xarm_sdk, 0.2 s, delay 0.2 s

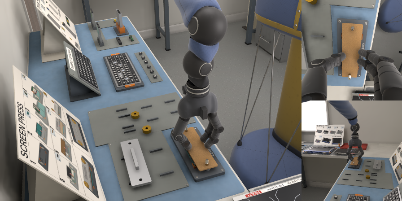R 769 229 45, -1 -1 -100, -97 24 1, 34, tips 0 -29 176, 15 28 178, -15 28 178. Camera 1212 802 703, -38 -73 -57, -86 50 -7
arm.set_servo_cartesian([768.5, 229.4, 44.9, 179.6, -0.4, -103.7])
arm.set_gripper_position(191)
arm.move_thumb(0.0, -28.8, 176.3)
arm.move_index(15.2, 27.8, 178.1)
arm.move_middle(-15.2, 27.9, 177.9)

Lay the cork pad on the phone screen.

arm.set_servo_cartesian([768.6, 228.7, 50.2, 179.6, -0.4, -103.7])
arm.set_gripper_position(222)
arm.move_thumb(0.0, -32.2, 177.1)
arm.move_index(15.2, 30.0, 178.0)
arm.move_middle(-15.2, 30.1, 177.8)
